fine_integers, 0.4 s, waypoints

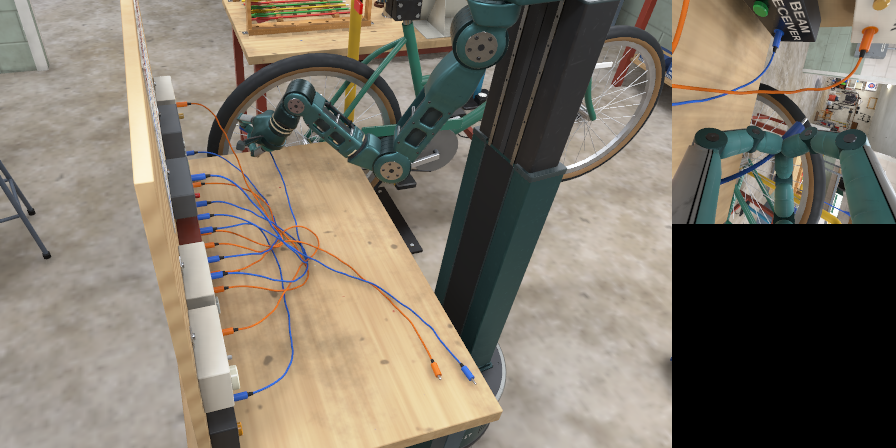R 467 -338 163, 23 -85 -47, -30 -53 80, 2, tips 0 -10 136, 5 3 134, -9 5 136. Base. Camera 796 858 938, -33 -67 -66, -91 41 5
46700,-33786,16255,20845,-1861,4338,150,0,-1018,13608,532,307,13354,-937,541,13637,0,0,0

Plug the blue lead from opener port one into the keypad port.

51902,-31980,19538,19574,3121,4039,0,0,-418,13199,65,26,12971,-59,54,12923,6,0,1
